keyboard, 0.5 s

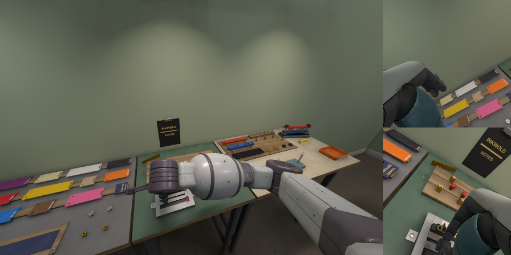R -114 528 344, 2 100 -7, -17 8 98, 4, tips 21 40 153, 24 74 155, 8 55 89. L -508 120 182, 0 100 0, 35 0 -94, 119, tips 22 14 152, 30 -130 154, 6 -130 154. Camera 597, 0 48 88, 100 0 0

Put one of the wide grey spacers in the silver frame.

R> a6 f6 s13 q1 x3
